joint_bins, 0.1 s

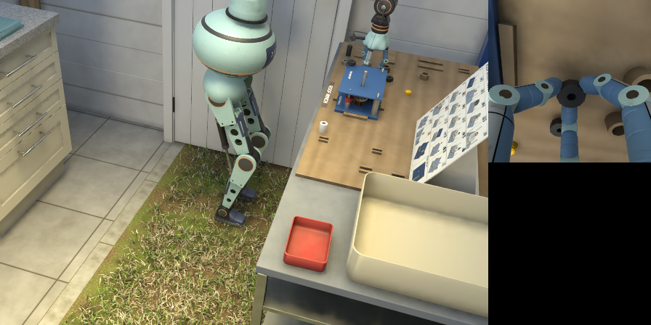R joints 6 36 106 1 33 -77, 478 -47 890, 0 0 -100, 34 94 0, 21, tips 0 -17 146, 17 10 147, -17 9 146. Torso joints 310. Base. Camera 460 -1946 1755, -18 79 -59, 96 27 8

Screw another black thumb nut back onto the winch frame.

129 120 128 128 135 102 11 128 128 128 128 128 128 128 128 128 128 128 128 128
